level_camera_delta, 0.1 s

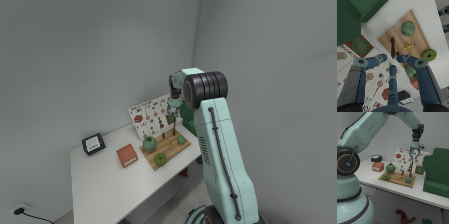R 43 516 623, 0 100 -1, -51 -1 -86, 24, tips 0 -23 147, 16 9 146, -16 9 146. Base. Camera 747, 0 62 79, 100 0 0

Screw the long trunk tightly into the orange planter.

R502535499501500499493t500505500i497498501m503498501 B500500500
